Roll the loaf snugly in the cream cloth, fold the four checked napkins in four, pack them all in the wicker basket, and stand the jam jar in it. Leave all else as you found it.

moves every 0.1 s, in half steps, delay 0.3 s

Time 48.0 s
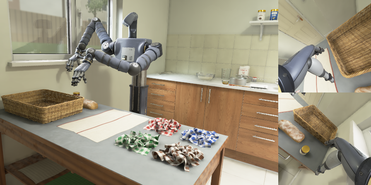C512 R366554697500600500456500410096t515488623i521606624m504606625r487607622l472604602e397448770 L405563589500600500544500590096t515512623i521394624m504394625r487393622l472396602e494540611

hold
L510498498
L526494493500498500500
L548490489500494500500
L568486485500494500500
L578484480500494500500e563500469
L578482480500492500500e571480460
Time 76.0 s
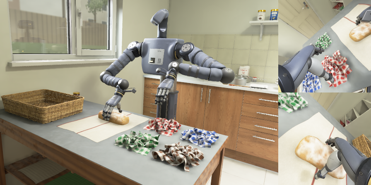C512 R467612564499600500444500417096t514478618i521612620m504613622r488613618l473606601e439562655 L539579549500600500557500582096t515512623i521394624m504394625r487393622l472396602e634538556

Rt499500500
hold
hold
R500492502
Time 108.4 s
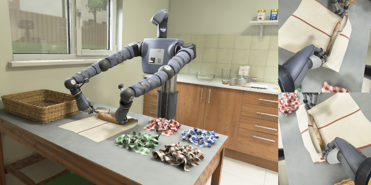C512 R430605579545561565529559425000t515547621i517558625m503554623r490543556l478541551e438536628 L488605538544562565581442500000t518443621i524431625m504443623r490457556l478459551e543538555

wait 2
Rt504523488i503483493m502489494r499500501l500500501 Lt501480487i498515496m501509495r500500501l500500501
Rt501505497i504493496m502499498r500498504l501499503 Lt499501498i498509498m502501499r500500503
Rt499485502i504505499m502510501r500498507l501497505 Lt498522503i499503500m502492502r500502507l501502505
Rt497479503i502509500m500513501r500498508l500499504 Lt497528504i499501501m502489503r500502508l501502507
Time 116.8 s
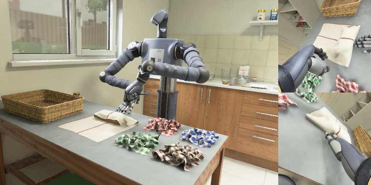C512 R489621596496600494443492418029t555604575i527643597m504653602r483644597l460623585e437562661 L497579532515596522595480524027t515474624i524433626m506432626r490460566l478460560e591537540

R494474492
R494472490e490484490
R492472488e490484488
R492472486e490486490
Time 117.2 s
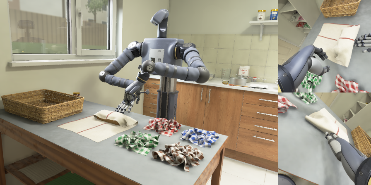C512 R488618595496600495443493418029t555604575i527643597m504653602r483644597l460623585e436561661 L497579532515596522595480524027t515474624i524433626m506432626r490460566l478460560e591537540

R490472484
R490472484
R488474482
R486478480
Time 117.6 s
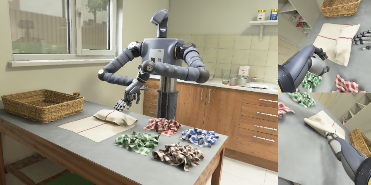C512 R486612592496600495443493418029t555604575i527643597m504653602r483644597l460623585e434558658 L497579532515596522595480524027t515474624i524433626m506432626r490460566l478460560e591537540

R488482482
R490486484
R494492490
hold
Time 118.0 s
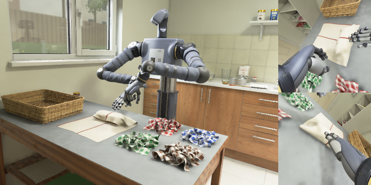C512 R484606588496600495443493418029t555604575i527643597m504653601r483644597l460623585e433555657 L497579532515596522595480524027t515474624i524433626m506432626r490460566l478460560e591537540

hold
R500500500
hold
R498498498 L506500504498498502500
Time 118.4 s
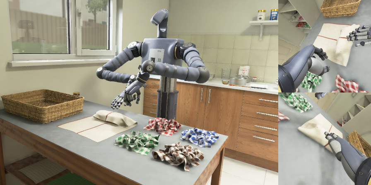C512 R482605586496600495443493418029t555604575i527643597m504653601r483644597l460623585e432554656 L497579532515596522595480524027t515474624i524433626m506432626r490460566l478460560e591537540

R494496494 L518500514494498504500
R490492488 L537498523488496506500
R488488484e492486492 L555498533484494508500
R484486480498500500500e490484492 L565500541482492510500
R482486478e492486494 L569500544480492512500
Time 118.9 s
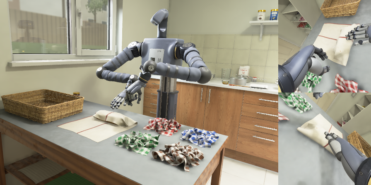C512 R482604585496600495443493418029t555604575i527643597m504653601r483644597l460623585e432554656 L499579534513597519595483526027t515474624i524433626m506432626r490460566l478460560e594537541

R481486476e494488494 L563502545482494512500
R482486478e496488494 L555508547486494508500
R482488478e494488494 L549516549492492504500
R480488478 L541524549496492502500
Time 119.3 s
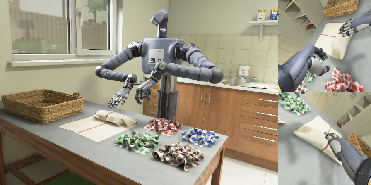C512 R478602581496600494443493418029t555604575i527643597m504653601r483644597l460623585e430551655 L513579542503600505594495533027t515474624i524433626m506432626r490460566l478460560e612537544

R482486478498500500500 L535530549500492500500
R482486478 L535532551502492498500
R484488480 L531528547500494498500
R488490484 L525522535500496500500
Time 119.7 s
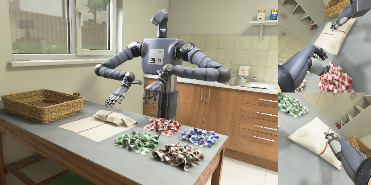C512 R474599576496600494443493418029t555604575i527643597m504653601r483644597l460623585e429548653 L523583552500600499592501539027t515474624i524433626m506432626r490460566l478460560e625537550

R492492490 L517514524
L508508512500498500500e504496502
hold
hold
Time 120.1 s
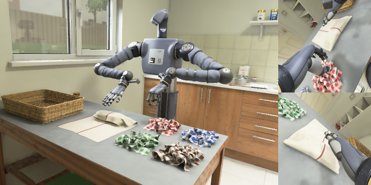C512 R471596572496600493443492418029t555604575i527643597m504653601r483644597l460623585e428546652 L529588561500600500590500543027t515474624i524433626m506432626r490460566l478460560e630539554

hold
Rt503499500i500500501m500500501
Rt522482507i499497503m500497502r500500501
Rt530450523i496492507m500490506r501497503l501501500
Rt512418537i495488509m500485506r503491505l504501499
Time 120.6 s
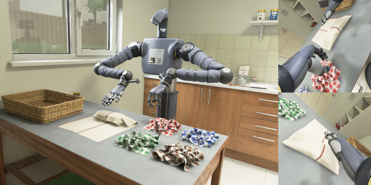C512 R471596572496600493443492418029t555604575i527643597m504653601r483644597l460623585e428546652 L530589562500600500590500543027t515474624i524433626m506432626r490460566l478460560e631538554

Rt470400533i496490506m500486502r504491504l507502499
Rt437408511m500488500r504491503l508502499
Rt443444497
Rt468471488m500496500r501497501
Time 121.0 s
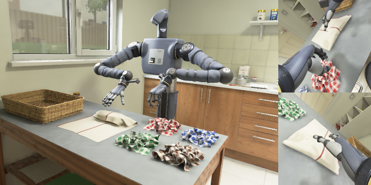C512 R471596572496600493443492418066t584558598i523636604m504643608r484640601l462624585e428546652 L529589562500600500590500543027t515474624i524433626m506432626r490460566l478460560e631538554

Rt488489492
hold
hold
Rt498500499 Lt506497500i500494501m500499500
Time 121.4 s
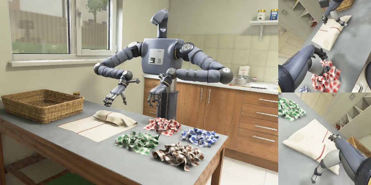C512 R471596572496600493443492418096t523471612i521630607m504631608r488631604l468624584e428546652 L529589562500600500590500543027t515474624i524433626m506432626r490460566l478460560e631538554

Rt499500500 Lt531483496i502474500m500486504r500503507l500500501
Lt548464483i503448490m500453501r499491535l500501515
Lt543448467i502439476m499436490r494447553l492476541
Lt516443457i501456476m498434472r493403528l481432534
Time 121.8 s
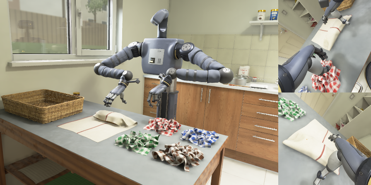C512 R471596572496600493443492418096t516463606i521630607m504630608r488631604l470623586e428546652 L529589562500600500590500543027t516474624i524431626m506432626r490460566l478460560e631538554

Lt494456465m498460475r494408494l481420507
Lt487476481i500492492l486445485
Lt490490493i500495494l498479485
Rt500501500i500499501m500499501r500499501l500500501 Lt494497500m500499498r500495495l501494494
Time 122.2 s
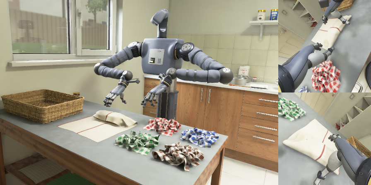C512 R471596572496600493443492418096t515464606i521630607m504630608r488631604l470623586e428546652 L529589562500600500590500543041t570421594i527367607m506365618r485409622l471435602e631538554

R498502494500500502500t500505505i500495505m500495505r500495505l501496505 Lm500499499l502497497
R492504488
R486506478i500496504m500495504r500494505 Lt500500499
R479508470t500503502i500496503m500496503r500496503
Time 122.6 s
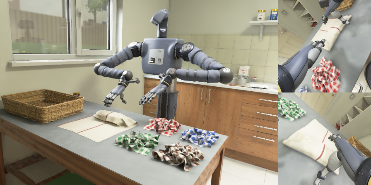C512 R471596572496600493443492418096t515464606i521629607m504630608r488631605l470623586e428546652 L529589562500600500590500543029t557397574i527357597m505347603r482356599l459379587e631538554

R479514470t500503502
R485520476498500502500t500502500m500499500e504498492
R492526486t500508505i500494503m500497501
R496532494t500501500i500499500m499500500
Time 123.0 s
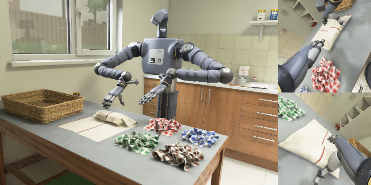C512 R468598568495600493443492418096t515469612i521624612m504624614r488624611l471619590e428546651 L530589562500600500590500543030t555396575i527357597m505346602r482355598l460378585e631538554

R500536500t500505503i500497501m500498501
R500536502t500510505i500495502m500496501
R500532502t500514507i500492504m500495502
R500524500t500511505
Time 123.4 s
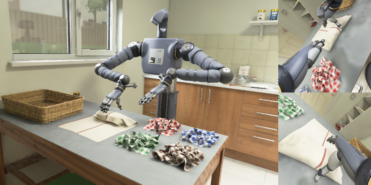C512 R465603564494600493443491418096t515474615i521619615m504621615r488623611l471619590e430547650 L530589562500600500590500543030t556397574i527357597m505346602r482355598l460378585e631538554

R500514500t500489494i500507497m500504499
R500506500
hold
hold
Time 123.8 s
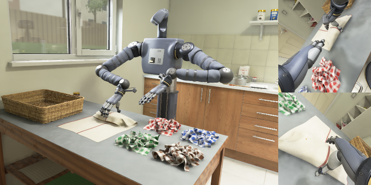C512 R465610564494600493443491418096t515486621i521612618m504617617r488623611l471619590e431550651 L529589562500600500590500543030t556397574i527357597m505346602r482355598l460378585e631538554

Rt500499500r500499501l501499501
Rt501506504i500492506m500492506r500490507l501492507
R502500502t500512507i500489508m500489508r500487508l501489509
R502500504i500488508m500488508r500487508l500489509
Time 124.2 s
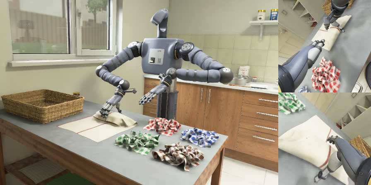C512 R465611564494600493443491418096t515472614i521621614m504622615r488623611l471619590e432550651 L529589562500600500590500543030t556397574i527357597m505346602r482355598l460378585e631538554

R502500504i500494503m500495503r500495503l500495504
R502500504t500504502i500495502m500496502r500497502l500497502
R504502506i500498501m500499500r500498501l500498502
R504502506t500498499i500493503m500495502r500491501l500493504
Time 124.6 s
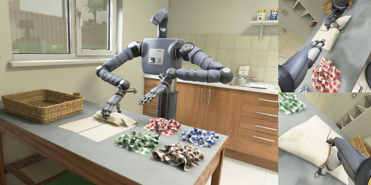C512 R466611565494600492443491418096t515482620i521612621m504612623r488611619l472609599e432551651 L529589562500600500590500543030t556397574i527357597m505346602r482355598l460378585e631538554

R502502506500500498500i500498501m500498501r499499500l500499500
R502502506t500501500m499500500r500497500l500499501
R504502506t500507503i500498501m500500499
R504502504502500500500t500502501i500499500m500499500r500500501l500503498
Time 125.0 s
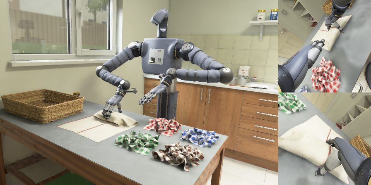C512 R466611566494600492443490418096t515485621i521607624m504607625r488605621l472601604e432551651 L529589562500600500590500543030t556397574i527357597m505346602r482355598l460378585e631538554

R504504504t501503501i500496502m500497501r500496501l500499500
Rt501507502i500492503m500495502r500495500l500498501
Rt500499500i500498500m500501500r500503499l500503499
R502504504l500503498
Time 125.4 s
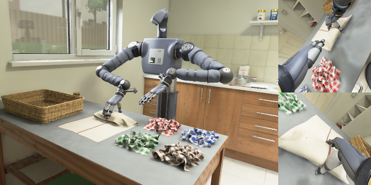C512 R467611566495600492443491418096t515488622i521609623m504607624r488606621l472603603e432551652 L529589562500600500590500543030t556397574i527357597m505346602r482355598l460378585e631538554

Rl500503498
Ri500501500r500501500l500502499
Rl500500501
Rt500511502i500498501m500495501r500496501l500498501
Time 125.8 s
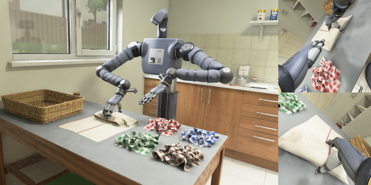C512 R467611566495600492443491418096t515488623i521607624m504607625r487608621l472604602e432551652 L530589562500600500590500543030t556397574i527357597m505346602r482355598l460378585e631538554

Rl500497502
Rt500510501i500497501r500496501
Rt500506500m500495500r500495500
Rt500505500m500495500r500495500l500498501
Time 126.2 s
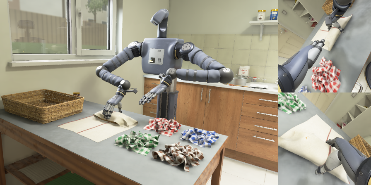C512 R467611566495600493443491418096t515492624i521608623m504606625r488606621l472603603e432551652 L530589562500600500590500543030t556397574i527357597m505346602r482355598l460378585e631538554

Rt500507500m500495500r500495500l500497502
Rt500503500m500494500r500494500
Rl500499500
Rt499506501i500497501m500498501r500498501l500499500
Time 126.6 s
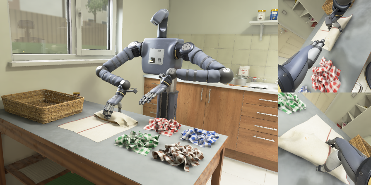C512 R467611566495600492443491418092t516498624i521607624m504604625r487603621l472601604e432551652 L530589562500600500590500543030t556397574i527357597m505346602r482355598l460378585e631538554

Rt499512501i500495502m501497501r500496501
Rt499517501i500493502m501495501
Rt499518501r500497501
Ri500493502
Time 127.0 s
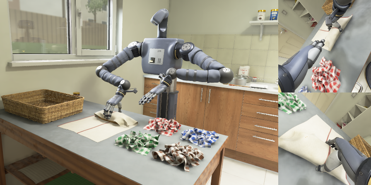C512 R467611566495600493443491418092t516498624i521606624m504604625r487602621l472596606e432551652 L529589562500600500590500543030t556397574i527357597m505346602r482355598l460378585e631538554

Rm500494501
Rr501497501
hold
hold
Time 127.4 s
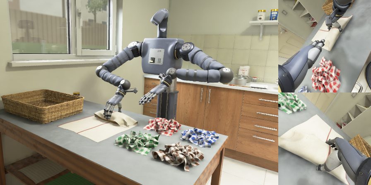C512 R467611567495600493443491418090t516500624i521606624m504605625r487603621l473596607e432551652 L530589562500600500590500543030t556397574i527357597m505346602r482355598l460378585e631538554

Rr500497501
hold
R498502498504500498500
R498500496508500494500r500498501e496488490
R496498494512500492500
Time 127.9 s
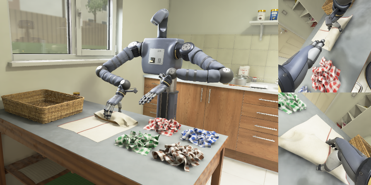C512 R467611567495600493443491418090t516500624i521606624m504605625r487604621l473596607e432551652 L530589562500600500590500543030t556397574i527357597m505346602r482355598l460378585e631538554

R496496494514500490500
R496494494516500488500r500499500
R496494492516498488500
R494496492516500490500
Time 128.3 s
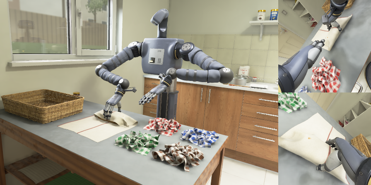C512 R467610566499600499443499418090t516500624i521606624m504605625r487604622l473596607e431549650 L530589562500600500590500543030t556397574i527357597m505346602r482355598l460378585e631538554

R496496494516500490500
R496498494516500490500r500498500
R494498494516500490500
R494498494516500490500
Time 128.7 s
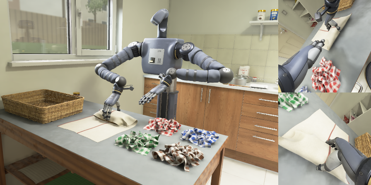C512 R466609565507599509444511418090t516500625i521606624m504605625r487604622l473596607e431547647 L529589562500600500590500543030t556397574i527357597m505346602r482355598l460378585e631538554

R494498494516500488500r500497501
R494498494518500488500
R496500494518500490500
R496500494516500490500e506488478
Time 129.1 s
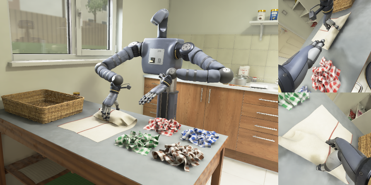C512 R465608564515597521445526420090t516500625i521606624m504605625r487604621l472596606e431545644 L530589562500600500590500543030t556397574i527357597m505346602r482355598l460378585e631538554

R496500494516500490500r501498501
R496502494518500490500
R496502494518500488500
R496502494518500488500r500499500
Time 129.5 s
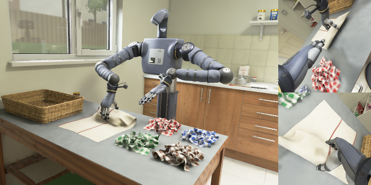C512 R464607563522592532448539424090t516500625i521606624m504605625r487604622l472596606e432543640 L530589562500600500590500543030t556397574i527357597m505346602r482355598l460378585e631538554

R496502496518500488500
R496502496518500490500
R496504496518500490500
R496504496518500490500
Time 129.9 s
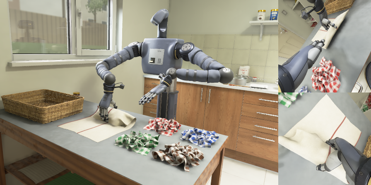C512 R463606561530586543452552430090t515500625i521606624m504606625r488604622l472596606e435541635 L529589562500600500590500543030t556397574i527357597m505346602r482355598l460378585e631538554

R496504496516500490500
R498504498514500490500r500498500
R500504500510500492500
hold
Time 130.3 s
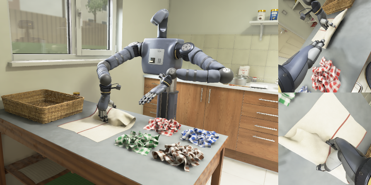C512 R462606560536578552456563436090t515500625i521606624m504606625r487604622l472597606e439540630 L530589562500600500590500543030t556397574i527357597m505346602r482355598l460378585e631538554

R502504504r500497501
hold
hold
Rr500498501 L490508510500498502500
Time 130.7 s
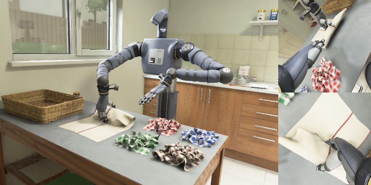C512 R462605559539574555459568439090t515501625i521606624m503606625r487604621l472597606e441540627 L529589562500600500590500543030t556397574i527357597m505346602r482355598l460378585e631538554

L478518522498496504500
L467530539496494504500
Rr500499500 L459538549496492506500
L455540553496492508500
L455540553494492508500
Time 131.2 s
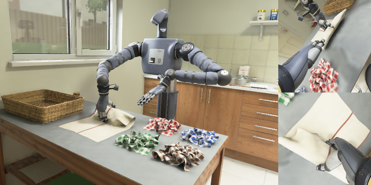C512 R462605559539574555459567439090t515501625i521607624m503606625r487604622l472597606e441540627 L527590564498600499590502544030t556397574i527357597m505346602r482355598l460378585e629542555

Rr500498500 L455542553494490508500
L455542553496490508500
L453542553496492508500e451558541
Rr500497501 L453540551494492508500e451552543
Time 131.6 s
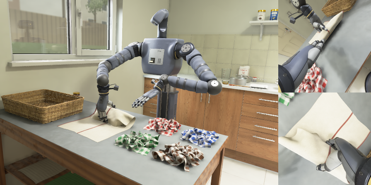C512 R462605559539574555459568439090t515501625i521607624m503606625r487604622l472597606e441540627 L517600576493600495586509550030t556397574i527357597m505346602r482355598l460378585e618557560

L449538545496492506500e449546543
L443536539498494504500e443540539
Rr500498501 L437532531498498502500e439532531
L435528523e437526525
